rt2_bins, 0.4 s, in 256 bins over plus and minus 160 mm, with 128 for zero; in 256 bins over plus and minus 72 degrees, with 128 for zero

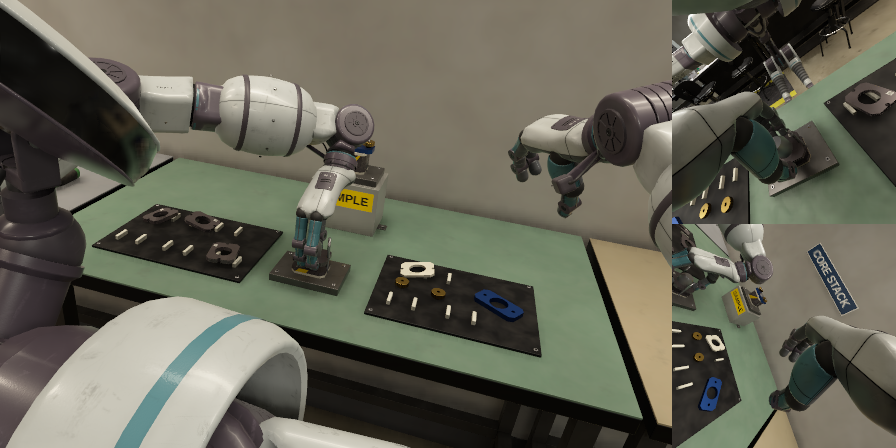R 717 -421 1143, 55 -14 -82, 66 68 32, 68, tips 21 14 153, 34 102 155, 9 102 155. L 728 -41 916, -2 -2 -100, 100 7 -2, 51, tips 22 -22 153, 30 -94 155, 6 -94 155. Base. Camera -98 -341 1412, 86 27 -44, 34 -94 9

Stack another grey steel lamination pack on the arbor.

0 128 128 128 128 128 128 108 128 128 128 128 128 128 128 128 128 128 128 121 128 128 128 178 128 129 128 128 128 128 128 128 128 128 128 128
